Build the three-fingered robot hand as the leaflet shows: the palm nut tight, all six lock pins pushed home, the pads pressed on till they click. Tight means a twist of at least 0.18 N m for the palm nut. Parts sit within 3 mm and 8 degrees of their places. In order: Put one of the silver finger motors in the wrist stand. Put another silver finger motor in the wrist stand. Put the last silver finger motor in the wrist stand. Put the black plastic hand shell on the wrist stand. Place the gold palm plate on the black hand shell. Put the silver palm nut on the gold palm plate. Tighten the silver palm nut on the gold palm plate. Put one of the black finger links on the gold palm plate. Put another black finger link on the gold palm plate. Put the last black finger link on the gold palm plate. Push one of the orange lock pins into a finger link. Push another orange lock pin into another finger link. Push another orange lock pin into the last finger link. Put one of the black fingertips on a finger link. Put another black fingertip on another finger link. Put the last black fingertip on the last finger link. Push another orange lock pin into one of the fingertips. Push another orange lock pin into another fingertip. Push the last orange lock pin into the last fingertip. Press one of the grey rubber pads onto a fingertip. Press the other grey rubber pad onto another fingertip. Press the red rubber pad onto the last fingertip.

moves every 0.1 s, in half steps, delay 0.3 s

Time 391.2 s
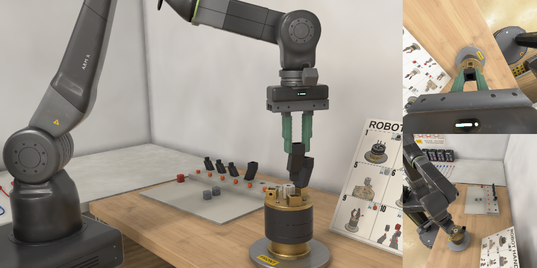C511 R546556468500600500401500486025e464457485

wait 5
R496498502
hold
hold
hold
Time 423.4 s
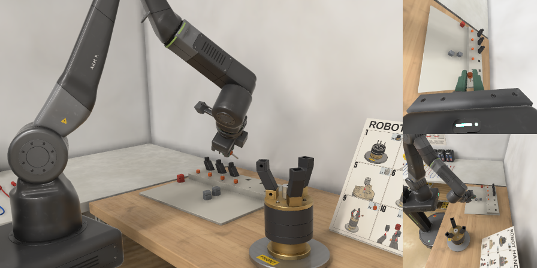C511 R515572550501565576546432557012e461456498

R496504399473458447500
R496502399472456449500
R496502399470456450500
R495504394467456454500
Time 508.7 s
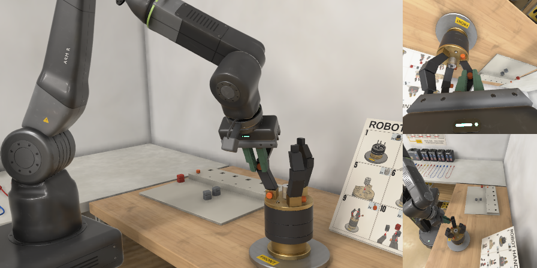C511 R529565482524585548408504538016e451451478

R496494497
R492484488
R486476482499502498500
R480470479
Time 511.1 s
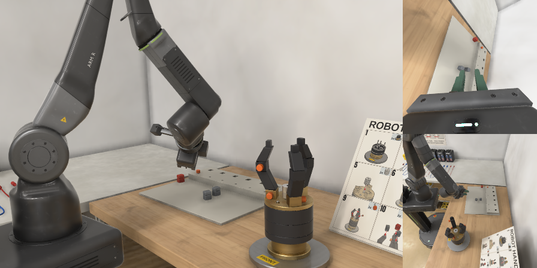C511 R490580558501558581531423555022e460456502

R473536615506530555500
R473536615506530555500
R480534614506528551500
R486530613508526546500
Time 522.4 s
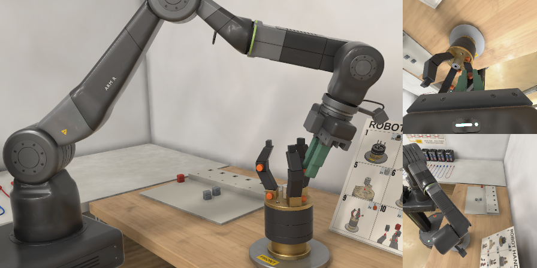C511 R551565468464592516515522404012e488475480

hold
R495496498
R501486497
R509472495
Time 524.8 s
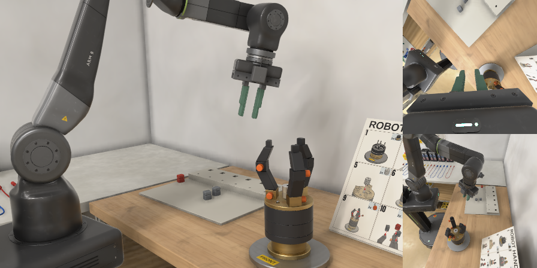C511 R524544526479598498596521518022e453453505

R462540571509434495500
R465552567509434495500
R468562561510434493500
R470570556510432493500
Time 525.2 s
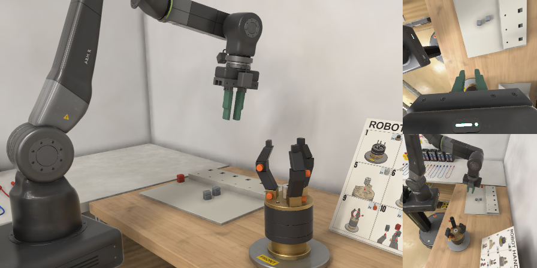C511 R516549541484599496579515559022e448452509

R471576553508432494500
R473582552508432494500
R473586552509432495500
R471590553506432495500
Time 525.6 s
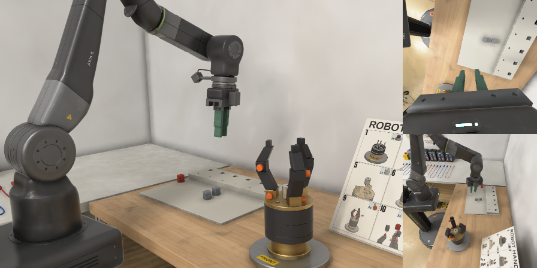C511 R510563554491600496540508591022e447454517

R470592556506434495500
R471590553506440495500
R476580541506452495500
R483566529505468497500
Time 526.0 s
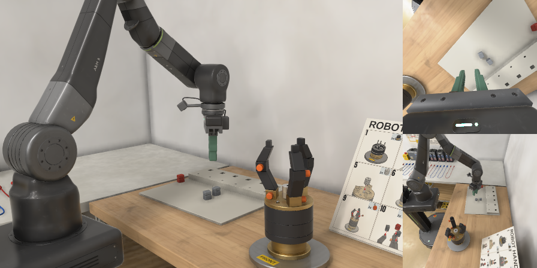C511 R503586568497600498483502599022e451462531

R490546516502484499500
R496530506
R498512501
hold
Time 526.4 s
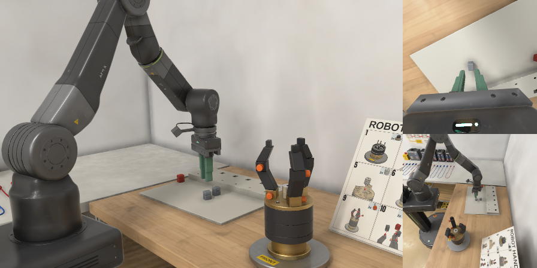C511 R500600575499600500459500591022e453468540

hold
R499500498
R499500498
hold
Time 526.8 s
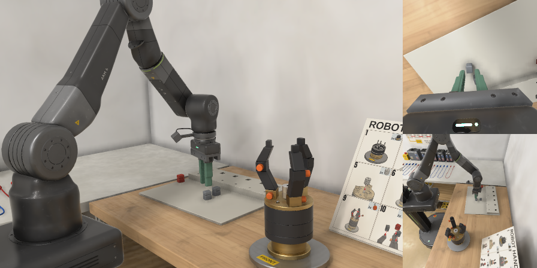C511 R499602576500600500458500591022e454470542

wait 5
R501498497
hold
hold
hold
R499510498500498500507
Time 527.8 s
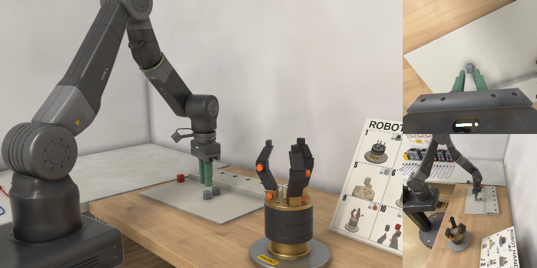C511 R500603575500600500458500591022e454470542

R501520497
R502532499502498499500
R499536498
R499530498500498500500
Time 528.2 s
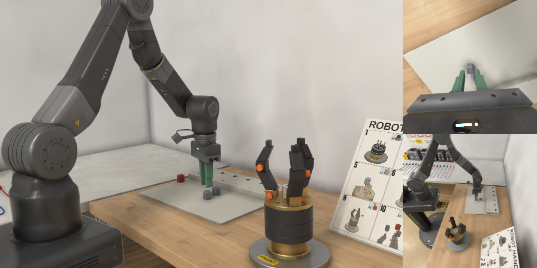C511 R500605575500600500457500590022e455471543

R499520498
hold
hold
hold
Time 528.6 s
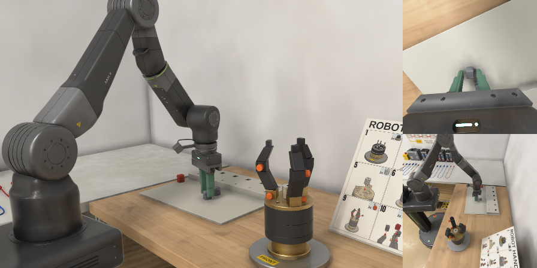C511 R500611575500600500456500590029e457475546

R499500498500500500470
hold
hold
hold
hold
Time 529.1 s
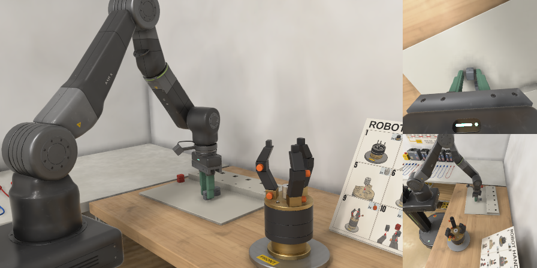C511 R500612575500600500456500590029e458476547

hold
hold
hold
R497490499
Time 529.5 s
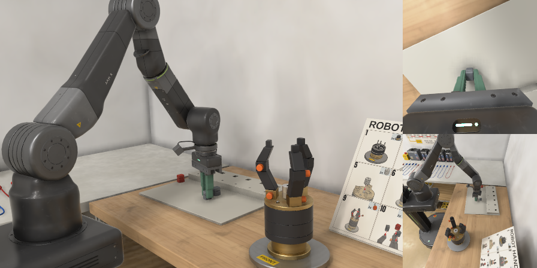C511 R500612575500600500456500590016e458476547

R497476499
R502460490
R508446476500496500500
R517434453500490500500
R524426429500486500500
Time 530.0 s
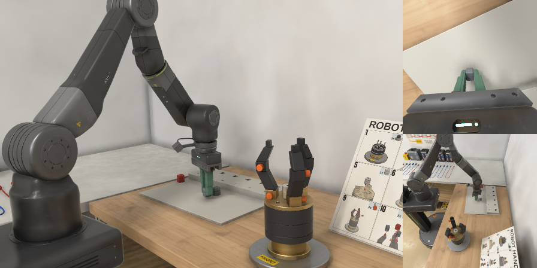C511 R500609575500600500456500590016e457474546

R531424415500482500500
R533426407499478498500
R534428404499476498500
R534428404497476499500
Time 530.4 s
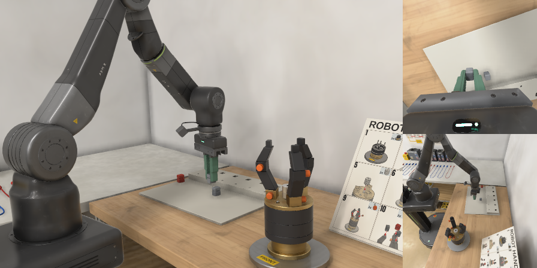C511 R505592561500600501447499585016e454462530

R534428404497476499500
R534428404499476498500
R534428404499474498500
R534428404497474499500
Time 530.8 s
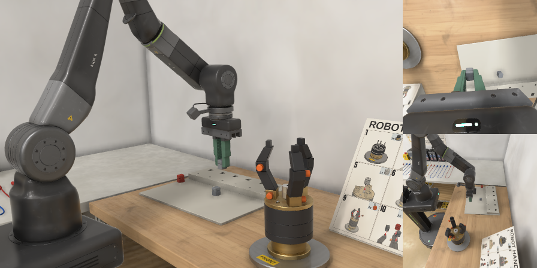C511 R513576540501600500433500574016e450454514

R534430404497476499500
R535428406497476499500
R534428404497476499500
R534428404497476499500
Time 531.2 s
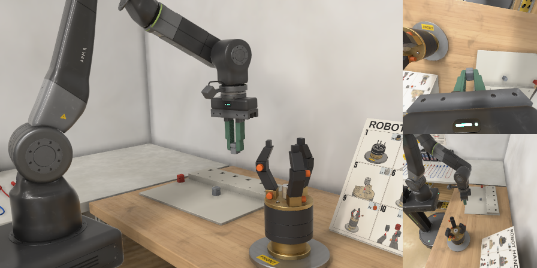C511 R521561519501600500420501560016e446450501

R532434409497480499500
R531440415497484499500
R525452426497486499500
R520470443500490500500
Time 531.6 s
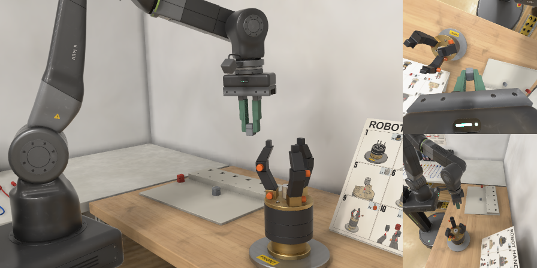C511 R528546499502600500411502545016e443448494

R512494462
R507518478
R503528492
R497528499497498499500
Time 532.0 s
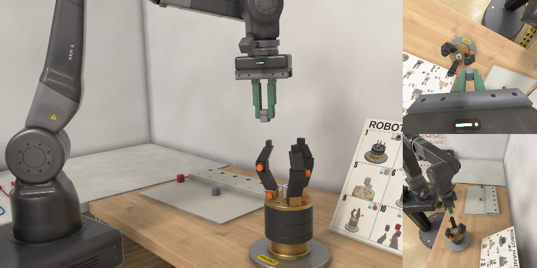C511 R533539486502600500408502539016e445449490

R496520502
hold
hold
hold
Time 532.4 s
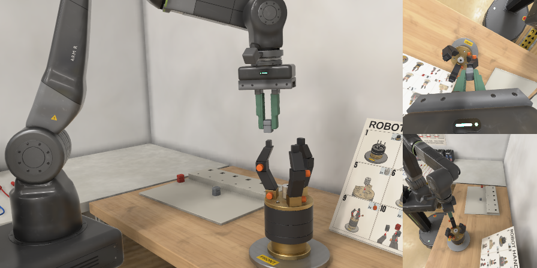C511 R534545485502600499407502538016e447449490

hold
hold
R496500502
hold
R496498502
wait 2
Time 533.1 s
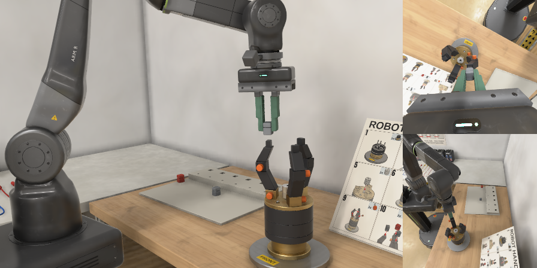C511 R534545485502600499407502538017e448449490

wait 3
R498506501504500500500
R500514500505500502500
R499518498505500502500
R498516501
R496512502
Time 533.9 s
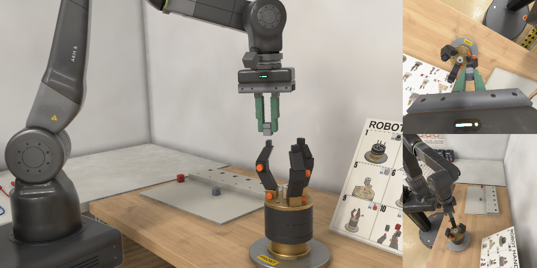C511 R534547485501600501407501538017e449450490

R496508502
R497504499
hold
hold
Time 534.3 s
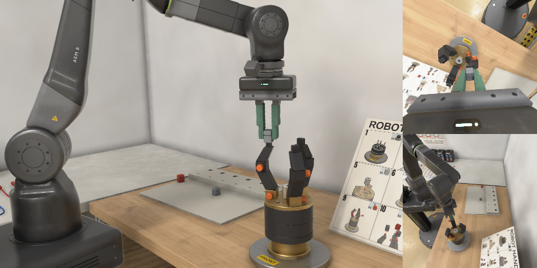C511 R534550485501600502407500538017e450450490

hold
R498506501
R498512501
R496516502
R496514502
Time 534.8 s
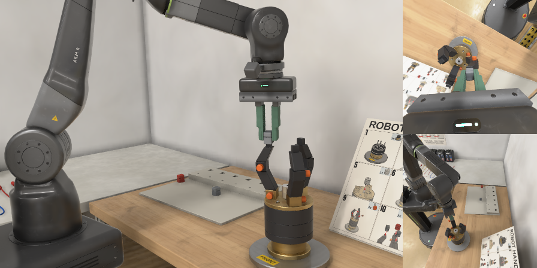C511 R534550485501600502407500538017e450450490

R496518502
R496522502
hold
hold
